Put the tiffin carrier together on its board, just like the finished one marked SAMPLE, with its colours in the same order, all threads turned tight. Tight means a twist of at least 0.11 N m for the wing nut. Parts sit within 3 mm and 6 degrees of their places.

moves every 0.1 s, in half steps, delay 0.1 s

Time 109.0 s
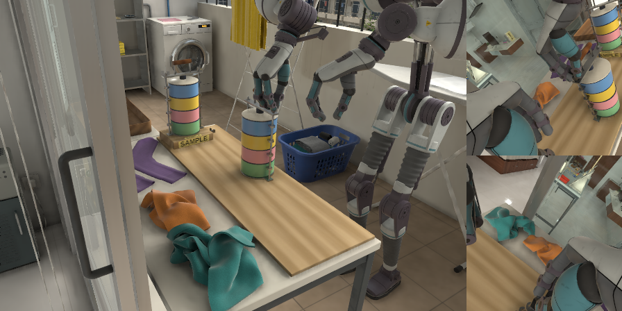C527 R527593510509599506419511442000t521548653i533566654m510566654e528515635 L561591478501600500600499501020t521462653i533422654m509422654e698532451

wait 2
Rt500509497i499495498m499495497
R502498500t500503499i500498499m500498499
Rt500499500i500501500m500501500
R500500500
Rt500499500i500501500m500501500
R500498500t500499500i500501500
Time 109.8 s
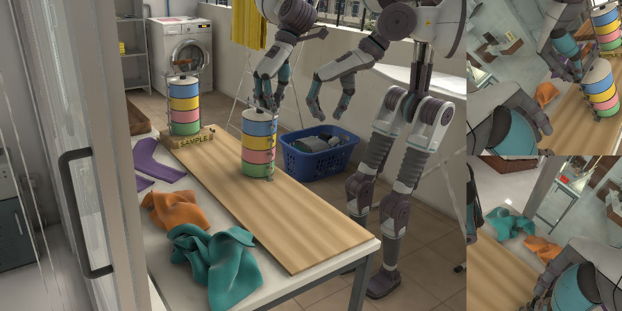C527 R527593510509599506419511442001t521546653i534568655m510568655e528515635 L561590478501600500600499501020t521462653i533422654m509422654e698532451

R500480500t500497500i500503500m500503500
R500456500t500492500i500507500m500509499
R498424502t500490500i500510500m499511499
R497404506500498500500t500489500i500511500m499511500e501448512
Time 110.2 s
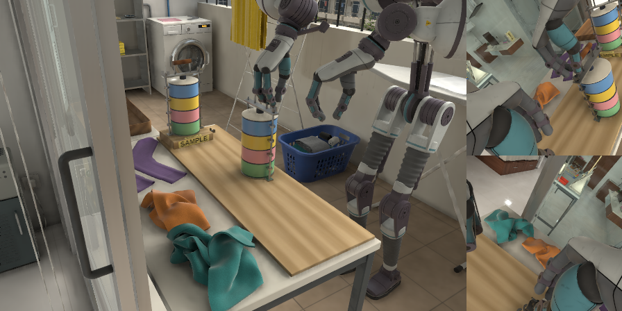C527 R527586510509599506419511442012t521541653i534573655m510574654e528513636 L561590478501600500600499501020t521462653i533422654m509422654e698532451

R490408521500488502500t500489500i500511500m499510500e499448534
R481430538498478504500t500489500i500511500m500510500e495464559
R473472556497470506500m500508500e489492581
R465504567495466508500t500497500e488512595
